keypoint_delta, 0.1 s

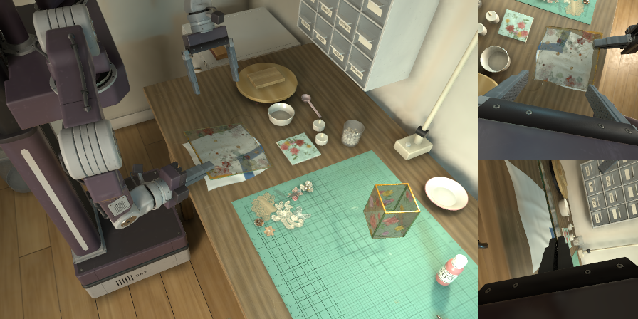R -83 795 658, 71 22 66, 21 -97 10, 3. L -63 666 859, 21 89 -40, -89 0 -46, 110. Camera 845, 0 76 65, 100 0 0

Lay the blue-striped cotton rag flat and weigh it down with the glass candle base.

R500500500501493501499502500 L500500500
